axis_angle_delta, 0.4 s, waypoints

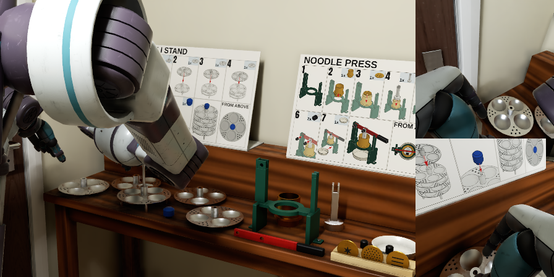R 859 116 78, 50 23 -83, 41 -91 -1, 18, tips 21 31 153, 23 85 154, 9 55 93. L 622 261 167, 46 -33 -82, -58 -81 0, 18, tips 21 -31 153, 23 -85 155, 9 -54 93. Base. Camera -841 -628 625, 93 28 -24, 29 -96 1

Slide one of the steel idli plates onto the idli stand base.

right position: 0.9 0.5 -1.6; gripper: 1.8; thumb: 0.0 0.1 0.0; index: 0.0 0.0 0.0; middle: 0.0 0.0 0.0
left position: 0.0 0.0 0.0; gripper: 1.9; thumb: 0.0 0.0 0.0; index: 0.0 0.0 0.1; middle: -0.1 0.0 0.0
base: 0.0 0.0 0.0
